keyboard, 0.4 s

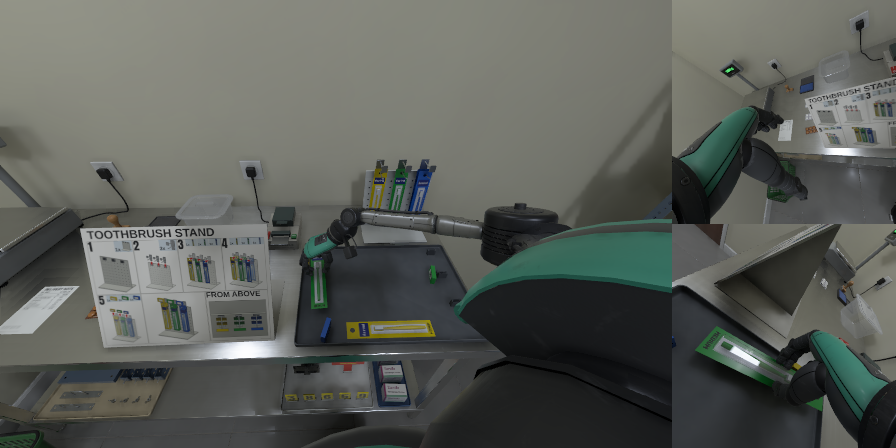R -55 553 454, 0 100 2, -100 0 -3, 25, tips 14 27 124, 24 68 126, 7 66 125, -10 40 59, -21 39 53. L -487 117 152, 0 100 0, 52 0 -85, 96, tips 15 12 123, 21 -106 124, 4 -106 125, -13 -107 122, -28 -104 102. Base. Head -31 39. Camera 602, 0 63 78, 100 0 0

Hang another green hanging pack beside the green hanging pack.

R> d58 r53 w19 i10 e2 j5 x15 ring 0 0 -1 little -1 1 -1
